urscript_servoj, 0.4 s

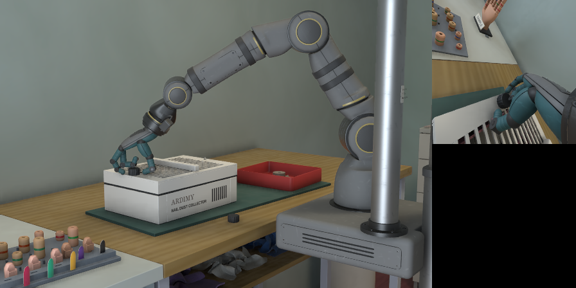R joints -38 23 -1 98 -10 24 15, 475 316 105, -1 -1 -100, 86 50 -2, 26, tips 13 13 91, 13 66 92, 5 37 62. Torso joints 457. Base. Camera -517 1225 385, 63 -76 -15, -77 -63 -1
servoj([-0.6639, 0.4027, -0.0155, 1.7064, -0.1761, 0.4120, 0.2622])
rq_move(174)
set_thumb([0.013, 0.013, 0.091])
set_index([0.013, 0.066, 0.092])
set_middle([0.005, 0.037, 0.062])
set_torso([0.457])
set_base([0.000, 0.000, 0.0000])

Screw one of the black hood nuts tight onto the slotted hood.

servoj([-0.0197, 0.6066, 0.6341, 1.5209, 0.1692, 0.6509, -0.9152])
